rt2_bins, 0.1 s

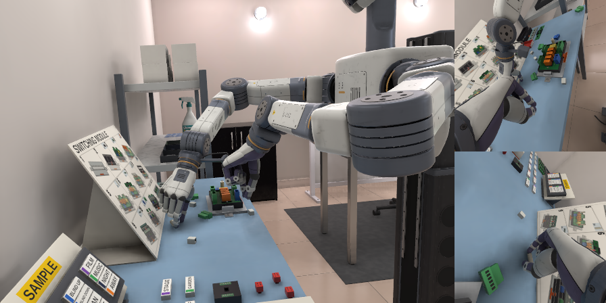R 607 -9 16, 20 -7 -98, 34 94 1, 9, tips 15 30 124, 15 64 125, 6 44 74, -10 40 66, -21 39 60. L 436 64 99, 0 0 -100, -70 71 0, 0, tips 13 -38 123, 18 -48 125, 6 -44 69, -10 -42 60, -21 -40 55. Base. Camera 560 860 351, -11 -98 -18, -99 12 -6

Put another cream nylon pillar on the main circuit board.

0 128 126 128 128 128 128 231 128 128 128 128 128 128 128 128 128 128 128 128 128 128 128 128 128 128 128 128 128 255 128 128 128 128 128 128 128 128 128 128 128 128 128 128 128 128 128 128
